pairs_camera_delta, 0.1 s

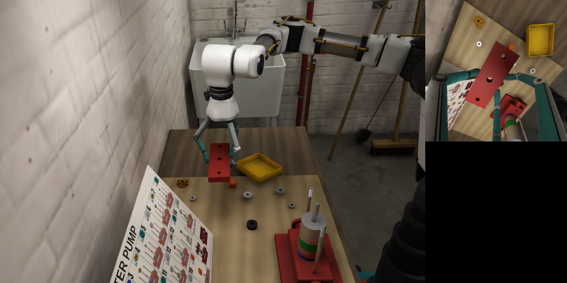R 37 52 961, 7 83 55, 100 -4 -6, 55, tips 0 -49 199, 20 16 198, -22 16 198. Camera 788, -5 -83 -56

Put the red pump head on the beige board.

position x=-19 y=+46 z=+39 rotation rx=+0.0 ry=-0.5 rz=+0.7 grip=-15 thumb thumb_x=+0 thumb_y=+34 thumb_z=-6 index index_x=+2 index_y=-23 index_z=-4 middle middle_x=-2 middle_y=-22 middle_z=-4
